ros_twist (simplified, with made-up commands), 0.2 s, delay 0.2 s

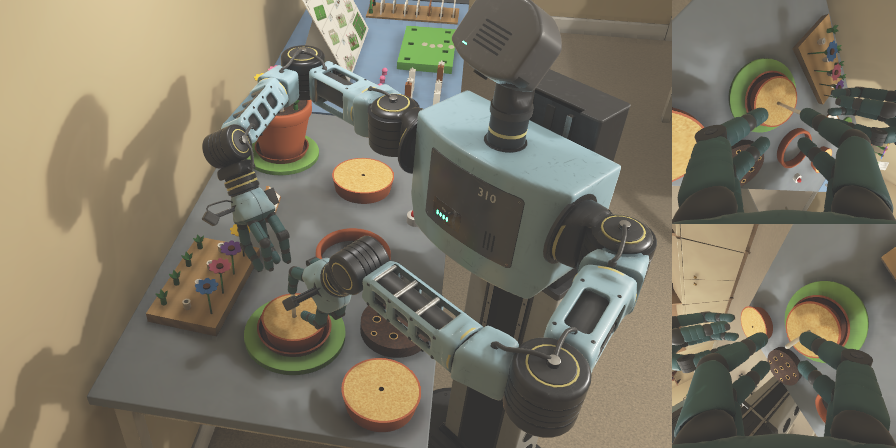R 356 -245 188, 4 61 -79, -5 -79 -61, 32, tips 18 -24 131, 19 24 131, -19 24 131, -19 -24 131. L 363 -125 190, -3 -61 -79, -5 -79 61, 32, tips 19 24 131, 19 -24 131, -19 -24 131, -19 24 131. Base. Camera 869 561 1038, -50 -60 -63, -77 63 0

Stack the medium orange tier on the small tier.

right_twist: {linear: {x: 0.066, y: 0.193, z: -0.107}, angular: {x: 0.00, y: -0.01, z: 0.08}}
right_gripper: {position: 0.032}
right_thumb: {thumb_x: 0.000, thumb_y: 0.000, thumb_z: 0.000}
right_index: {index_x: 0.000, index_y: 0.000, index_z: 0.000}
right_middle: {middle_x: 0.000, middle_y: 0.000, middle_z: 0.000}
right_ring: {ring_x: 0.000, ring_y: 0.000, ring_z: 0.000}
left_twist: {linear: {x: 0.058, y: 0.197, z: -0.109}, angular: {x: 0.00, y: -0.01, z: 0.09}}
left_gripper: {position: 0.032}
left_thumb: {thumb_x: 0.000, thumb_y: 0.000, thumb_z: 0.000}
left_index: {index_x: 0.000, index_y: 0.000, index_z: 0.000}
left_middle: {middle_x: 0.000, middle_y: 0.000, middle_z: 0.000}
left_ring: {ring_x: 0.000, ring_y: 0.000, ring_z: 0.000}
cmd_vel: {linear: {x: 0.000, y: 0.000}, angular: {z: 0.00}}
